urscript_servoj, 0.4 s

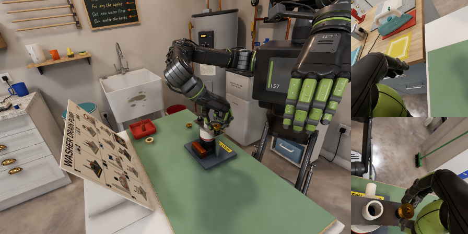R joints 111 31 -108 75 146 -90 -94, 461 -126 161, 1 1 -100, -69 72 0, 19, tips 13 31 124, 24 64 125, 6 65 125, -10 43 56, -22 41 51. L joints 101 24 -59 90 65 -108 55, 526 94 305, 0 0 -100, -100 0 0, 96, tips 15 12 123, 21 -106 124, 4 -106 125, -13 -107 122, -28 -104 102. Torso joints 404. Base. Camera 911 131 496, -62 -61 -49, -64 76 -12
servoj([1.9450, 0.5472, -1.8907, 1.3095, 2.5504, -1.5685, -1.6416]) # right
rq_move(204) # right
set_thumb([0.013, 0.031, 0.124]) # right
set_index([0.024, 0.064, 0.125]) # right
set_middle([0.006, 0.065, 0.125]) # right
set_ring([-0.010, 0.043, 0.056]) # right
set_little([-0.022, 0.041, 0.051]) # right
servoj([1.7638, 0.4139, -1.0270, 1.5683, 1.1336, -1.8896, 0.9681]) # left
rq_move(0) # left
set_thumb([0.015, 0.012, 0.123]) # left
set_index([0.021, -0.106, 0.124]) # left
set_middle([0.004, -0.106, 0.125]) # left
set_ring([-0.013, -0.107, 0.122]) # left
set_little([-0.028, -0.104, 0.102]) # left
set_torso([0.404])
set_base([0.000, 0.000, 0.0000])

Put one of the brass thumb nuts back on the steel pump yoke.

servoj([2.1480, 0.8017, -2.0559, 1.7446, 2.3639, -0.9219, -0.7310]) # right
rq_move(243) # right
set_thumb([0.015, 0.043, 0.121]) # right
set_index([0.023, 0.058, 0.124]) # right
set_middle([0.006, 0.059, 0.123]) # right
set_ring([-0.010, 0.042, 0.056]) # right
set_little([-0.021, 0.041, 0.051]) # right
servoj([1.7645, 0.4128, -1.0276, 1.5644, 1.1332, -1.8891, 0.9657]) # left
set_base([0.000, 0.000, 0.0001])
